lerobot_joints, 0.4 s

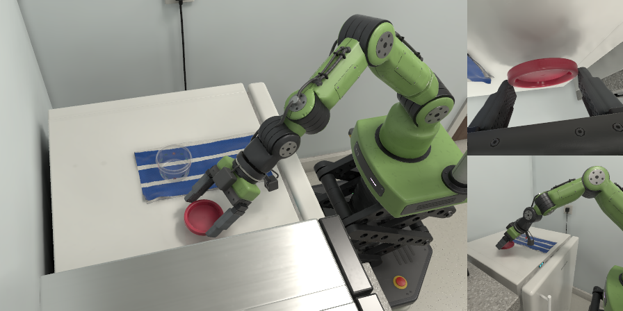R joints 0 42 31 88 20 4 -11, 616 169 54, 71 19 -68, -26 97 0, 83. Torso joints 81. Camera 744 668 882, -22 -59 -78, -96 26 7
{"j1.pos": 0.2, "j2.pos": 41.7, "j3.pos": 31.0, "j4.pos": 87.9, "j5.pos": 19.8, "j6.pos": 4.1, "j7.pos": -10.7, "grip.pos": 88, "t1.pos": 80.6}

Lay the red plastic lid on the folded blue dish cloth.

{"j1.pos": 10.1, "j2.pos": 30.1, "j3.pos": 32.2, "j4.pos": 111.0, "j5.pos": 16.7, "j6.pos": -6.0, "j7.pos": -3.6, "grip.pos": 83, "t1.pos": 80.6}
